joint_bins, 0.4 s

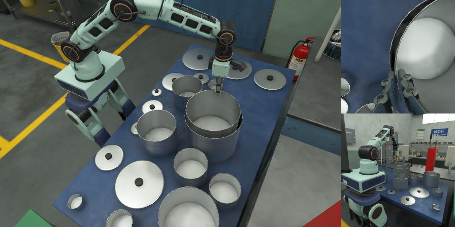R joints -10 49 14 66 -13 67 13, 626 179 242, -1 -3 -100, 20 -98 3, 4. Torso joints 409. Base. Camera 866 -507 971, -39 51 -77, 85 51 -9

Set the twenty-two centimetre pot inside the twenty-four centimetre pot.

138 129 133 131 135 122 119 1 127 128 128 128
